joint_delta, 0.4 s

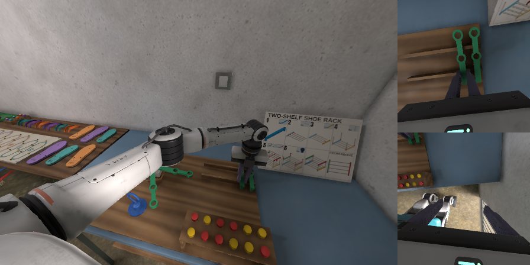R joints 125 73 -88 122 -61 113 -125, 310 -320 320, 0 0 -100, 0 -100 0, 128. L joints 79 2 -84 48 79 -87 60, 579 35 51, 0 0 -100, 25 -97 0, 17. Torso joints 363. Base. Camera 150 40 552, 75 37 -55, 44 -90 0

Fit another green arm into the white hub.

R500500500500500500501500 L559549541582523419494483 B500500500
